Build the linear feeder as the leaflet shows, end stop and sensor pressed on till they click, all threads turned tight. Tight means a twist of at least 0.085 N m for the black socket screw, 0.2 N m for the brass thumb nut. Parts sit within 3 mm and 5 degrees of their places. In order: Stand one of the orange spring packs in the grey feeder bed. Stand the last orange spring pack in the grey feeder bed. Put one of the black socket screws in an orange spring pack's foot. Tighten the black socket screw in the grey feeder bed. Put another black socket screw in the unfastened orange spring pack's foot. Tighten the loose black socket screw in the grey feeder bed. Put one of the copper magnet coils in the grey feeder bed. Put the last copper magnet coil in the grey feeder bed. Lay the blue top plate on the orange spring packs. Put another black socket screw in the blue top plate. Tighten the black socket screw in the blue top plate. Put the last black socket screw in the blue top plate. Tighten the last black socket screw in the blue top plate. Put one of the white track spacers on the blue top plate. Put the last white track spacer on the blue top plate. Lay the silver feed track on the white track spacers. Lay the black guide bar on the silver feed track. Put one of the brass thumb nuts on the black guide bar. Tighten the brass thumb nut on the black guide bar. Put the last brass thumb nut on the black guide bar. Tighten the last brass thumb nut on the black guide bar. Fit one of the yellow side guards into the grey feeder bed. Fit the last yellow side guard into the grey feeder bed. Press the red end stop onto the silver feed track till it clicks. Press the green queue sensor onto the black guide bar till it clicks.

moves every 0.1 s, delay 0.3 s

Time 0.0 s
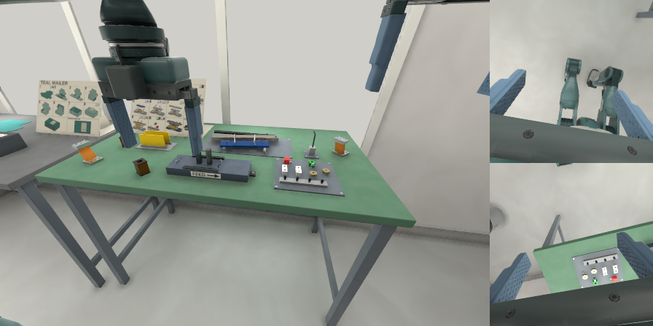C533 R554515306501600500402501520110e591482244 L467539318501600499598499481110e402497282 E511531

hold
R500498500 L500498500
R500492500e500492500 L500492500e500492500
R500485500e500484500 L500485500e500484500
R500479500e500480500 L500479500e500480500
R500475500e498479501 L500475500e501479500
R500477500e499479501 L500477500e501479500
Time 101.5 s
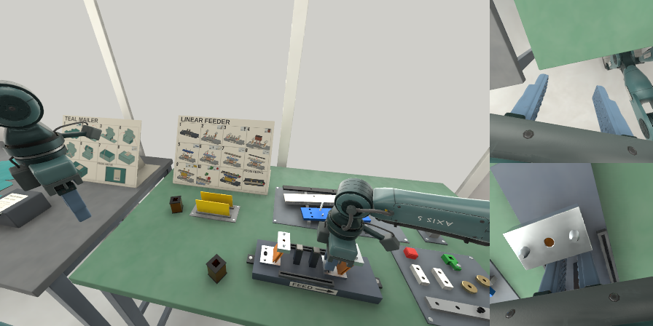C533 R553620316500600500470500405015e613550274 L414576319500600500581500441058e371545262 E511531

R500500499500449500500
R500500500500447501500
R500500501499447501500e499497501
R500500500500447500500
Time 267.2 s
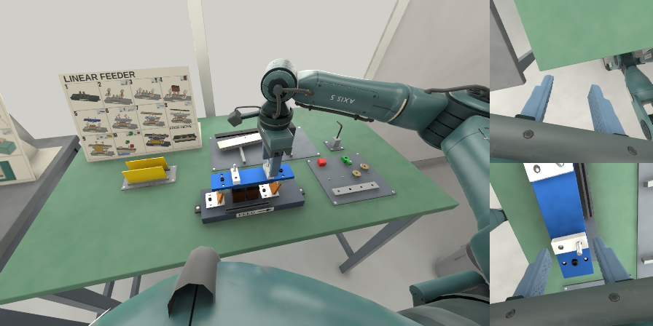C547 R517590333501600500480500598054e589545313 L385572280500600501597500475045e367540211 E489545

R536505542500513500510
R536511542501513500500
R535516540501512500500
R531520535500510500500
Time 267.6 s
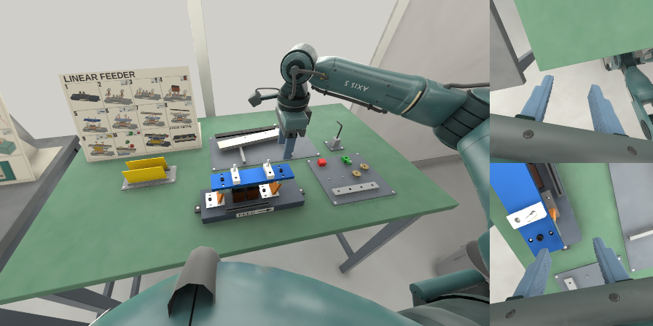C547 R529589347501600500496500600055e593544311 L385572280500600501597500475045e367540211 E489545

R526522529501509500500
R518523521501507500500
R511522513
R504516507501501500500
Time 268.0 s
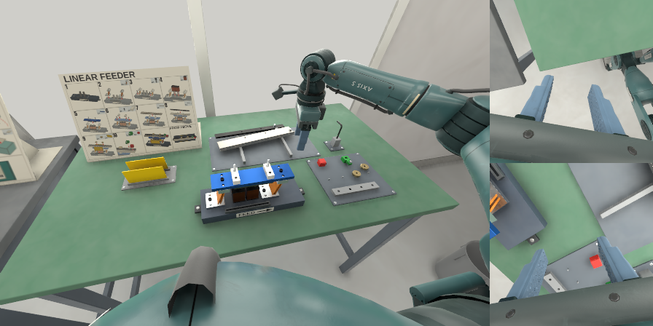C547 R544596364500600499513501599064e596546309 L385572280500600501597500475045e367540211 E489545

R501510503501501500500
R500504500
hold
hold
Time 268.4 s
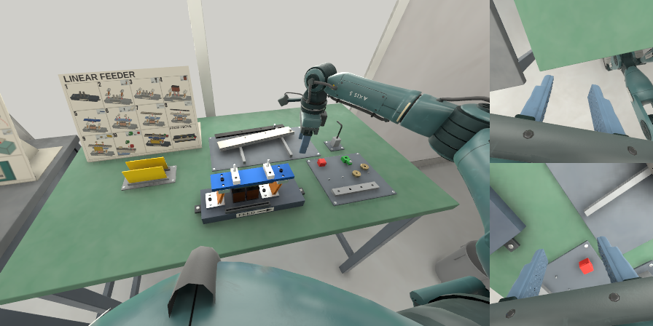C547 R548604369500600500518500598064e595549310 L385572280500600501597500475045e367540211 E489545

hold
B500498503
B501494509
B501488516
B502483522
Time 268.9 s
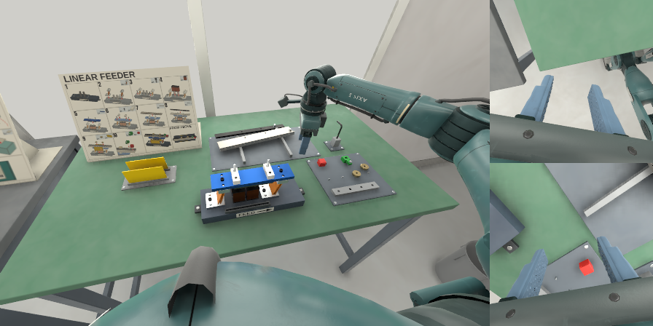C547 R548605369500600500518500598064e595550309 L385572280500600501597500475045e367540211 E489545

B503479529
B504475535
B504471540
B504469543
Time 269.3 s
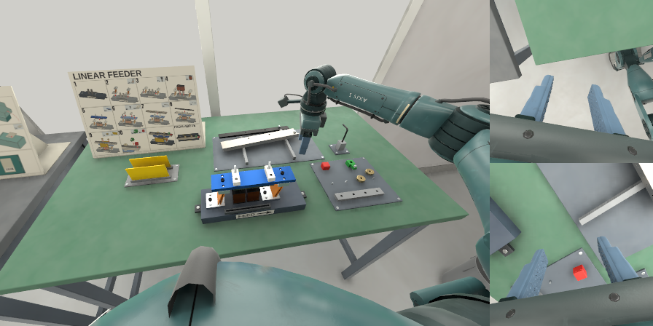C547 R548605369500600501518499598064e595550308 L385572280500600501597500475045e365540212 E489545

B505467547
B506465549
B506464550
B505464550
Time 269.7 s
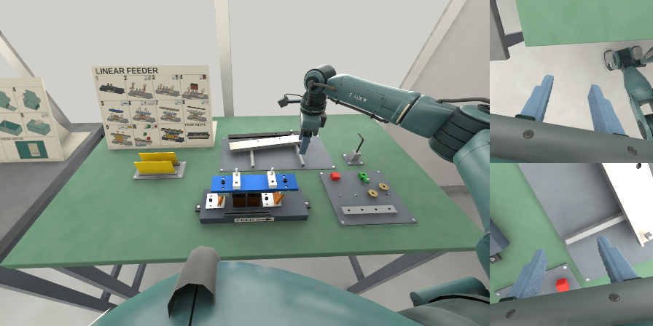C547 R548605369500600500518500598064e595550307 L385572280500600501597500475045e365540213 E489545

B505465549
B505468546
B505470542
B504472538
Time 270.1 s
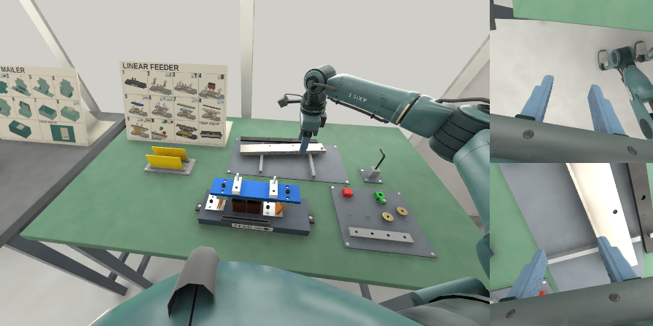C547 R548605369500600500518500598064e595550307 L385572280500600501597500475045e364540213 E489545

B503476534
B502480528
B502485522
B502489515
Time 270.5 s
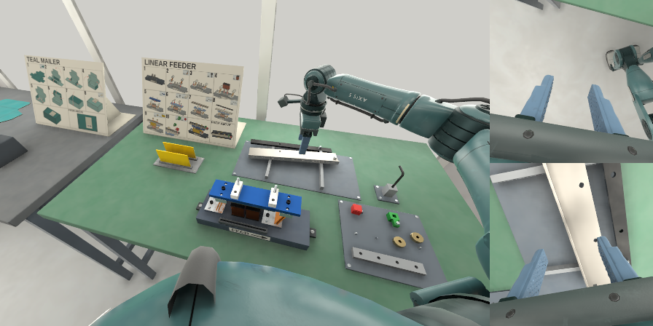C547 R548605369500600500518500598064e595550308 L385572280500600501597500475045e365540212 E489545

B501494508
hold
hold
hold
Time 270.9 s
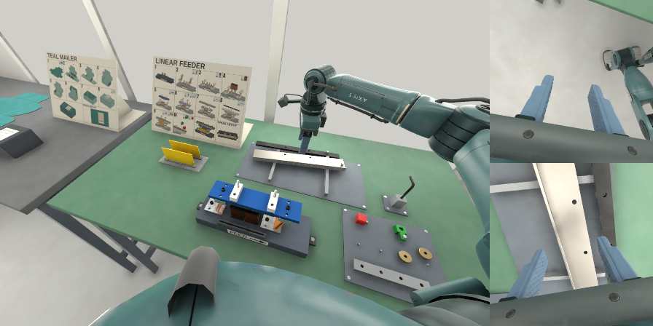C547 R548605369500600500518500598064e595550309 L385572280500600501597500475045e366540211 E489545

hold
hold
R501505500
R502512500
R503519501
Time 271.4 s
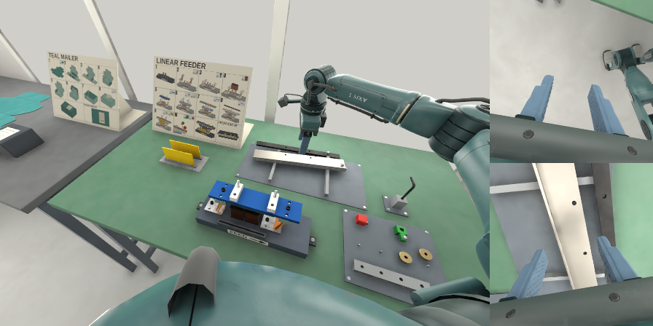C547 R548605369500600500518500598064e595550309 L385572280500600501597500475045e367540211 E489545

R503521501499501500500
R502517500
R501511500
R500505500
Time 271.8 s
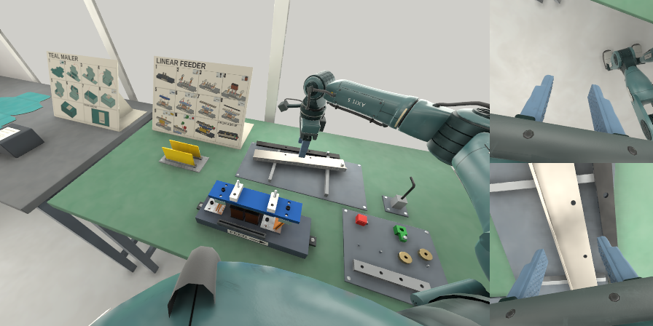C547 R549610369500600500518500598064e595552309 L385572280500600501597500475045e367540211 E489545

hold
hold
hold
R498503500500499500500
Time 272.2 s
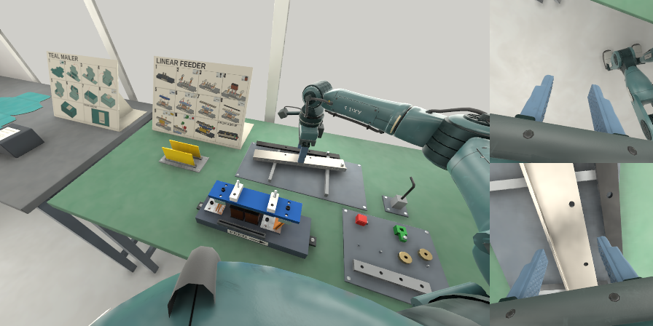C547 R549615369500600500519500598064e594554309 L385572280500600501597500475045e367540211 E489545

R496507499
R497513499500499500500
R499516500
R500513501
R500508500
